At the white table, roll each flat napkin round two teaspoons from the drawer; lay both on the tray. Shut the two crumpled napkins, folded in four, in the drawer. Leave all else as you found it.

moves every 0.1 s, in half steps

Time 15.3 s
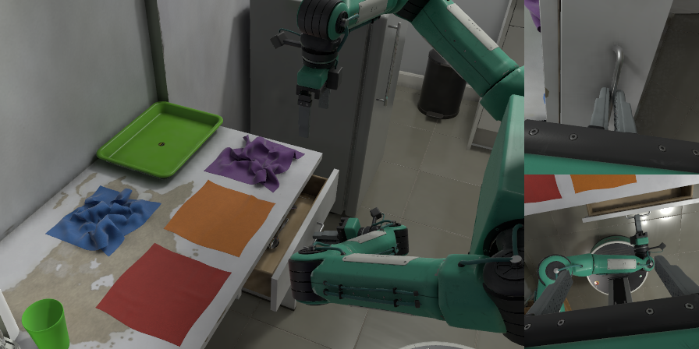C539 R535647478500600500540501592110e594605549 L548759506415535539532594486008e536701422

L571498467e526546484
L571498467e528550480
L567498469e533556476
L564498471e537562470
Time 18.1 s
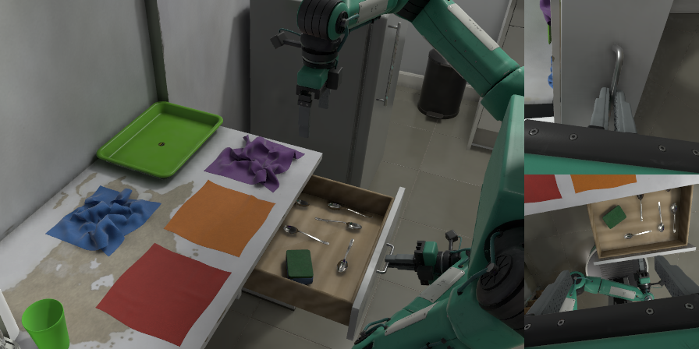C539 R535647478500600500540501592110e594605549 L592758485414534538531594486008e570739402

L529500491e525514486
L520500495e518510492
hold
hold
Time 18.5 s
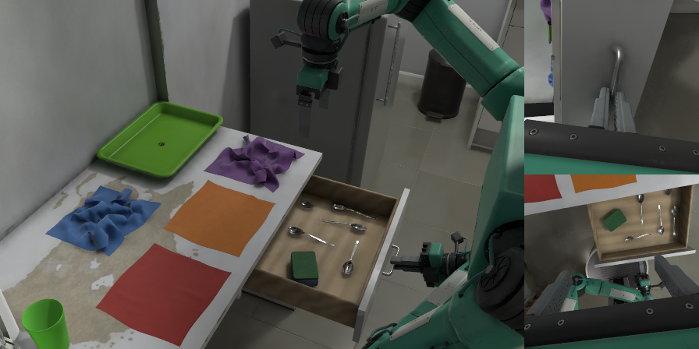C539 R535647478500600500540501592110e594605549 L594758484414534538531594486008e573741400

hold
hold
hold
hold
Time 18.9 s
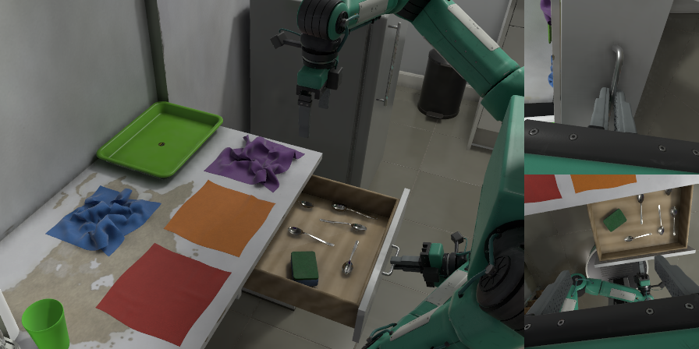C539 R535647478500600500540501592110e594605549 L594758484414534538531594486008e573741400

hold
hold
hold
hold
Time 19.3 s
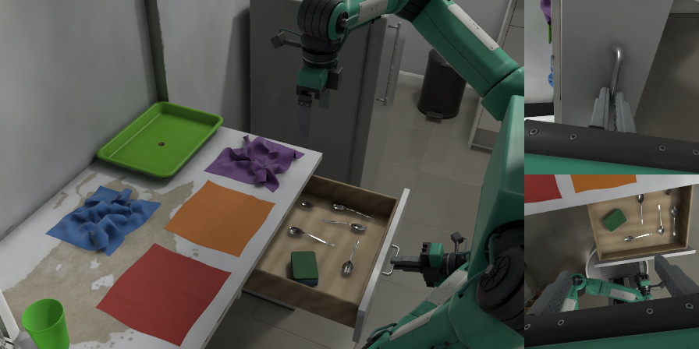C539 R535647478500600500540501592110e594605549 L594758484414534538531594486008e573741400

hold
hold
hold
R510522508500500500495
